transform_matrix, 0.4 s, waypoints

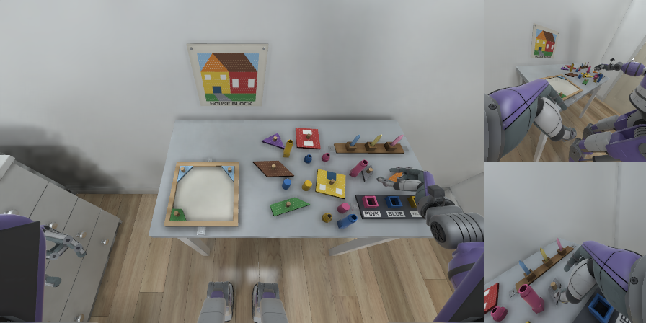R 375 -437 61, 62 40 -67, 54 -84 -1, 26, tips 15 18 124, 15 75 125, 6 44 74, -10 40 66. L 129 354 140, -38 -66 -64, -87 49 1, 27, tips 15 -18 125, 15 -75 126, 7 -44 74, -10 -40 66. Base. Head 0 59. Camera 102 0 592, 52 0 -86, 0 -100 0
right matrix: 0.568 0.536 0.624 0.375 0.355 -0.844 0.401 -0.437 0.742 -0.006 -0.670 0.061; gripper: 0.026; thumb: 0.015 0.018 0.124; index: 0.015 0.075 0.125; middle: 0.006 0.044 0.074; ring: -0.010 0.040 0.066
left matrix: -0.314 -0.869 -0.383 0.129 -0.561 0.495 -0.664 0.354 0.766 0.006 -0.642 0.140; gripper: 0.027; thumb: 0.015 -0.018 0.125; index: 0.015 -0.075 0.126; middle: 0.007 -0.044 0.074; ring: -0.010 -0.040 0.066
base: 0.000 0.000 0.000
head: 0.001 1.029

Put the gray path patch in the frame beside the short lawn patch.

right matrix: 0.583 0.499 0.641 0.385 0.330 -0.867 0.374 -0.435 0.742 -0.006 -0.670 0.049; thumb: 0.016 0.018 0.124; ring: -0.010 0.040 0.065
left matrix: -0.314 -0.869 -0.382 0.130 -0.560 0.495 -0.664 0.354 0.766 0.006 -0.642 0.140; gripper: 0.026; middle: 0.006 -0.044 0.073
